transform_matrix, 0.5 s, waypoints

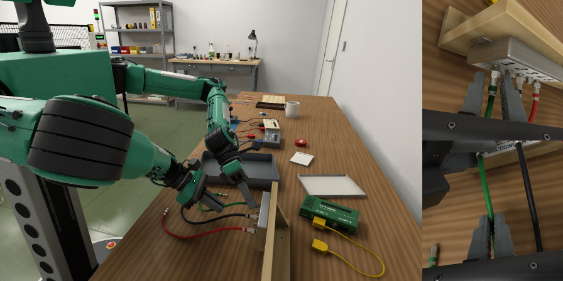R 559 6 51, 79 11 -61, 3 -99 -14, 6. L 652 8 81, 58 -49 -65, -1 -80 60, 21. Base. Camera 694 -524 511, -26 87 -41, 96 29 0
right matrix: 0.619 0.029 0.785 0.559 -0.092 -0.990 0.109 0.006 0.780 -0.140 -0.610 0.051; gripper: 0.006
left matrix: 0.813 -0.006 0.583 0.652 0.344 -0.802 -0.488 0.008 0.471 0.597 -0.650 0.081; gripper: 0.021
base: 0.000 0.000 0.000

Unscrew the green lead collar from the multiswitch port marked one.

right matrix: 0.619 0.028 0.785 0.559 -0.094 -0.990 0.110 0.005 0.780 -0.141 -0.610 0.051; gripper: 0.003
left matrix: 0.817 0.004 0.577 0.651 -0.239 -0.908 0.344 0.006 0.525 -0.418 -0.741 0.081
